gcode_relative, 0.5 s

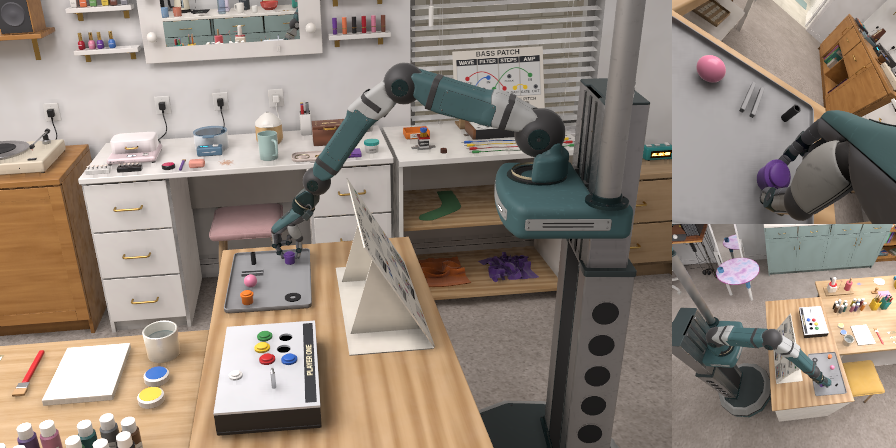R 698 -114 33, -12 2 -99, 97 -19 -12, 15, tips 16 26 124, 15 69 125, 6 43 70. Base. Camera 365 1611 899, 11 -91 -41, -99 -9 -5

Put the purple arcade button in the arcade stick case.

G91 G1 X-0.6 Y0.5 Z32.8 A0.0 B0.0 C0.0 S0.5
M100 (middle) 0.1 0.1 -3.6
